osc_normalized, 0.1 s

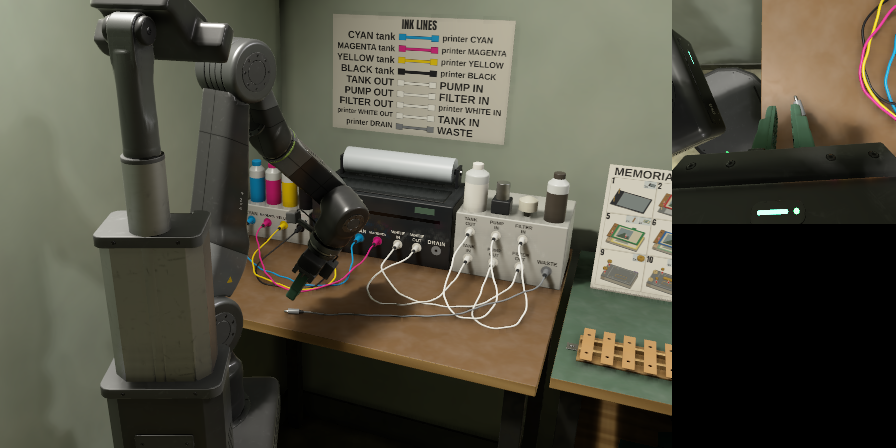R 318 -156 70, 16 47 -87, 94 -33 0, 15. Camera -968 -224 737, 93 -1 -37, -1 -100 0

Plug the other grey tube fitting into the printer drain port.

[0.029, -0.002, -0.026, 0.000, -0.001, 0.072, 0.72]
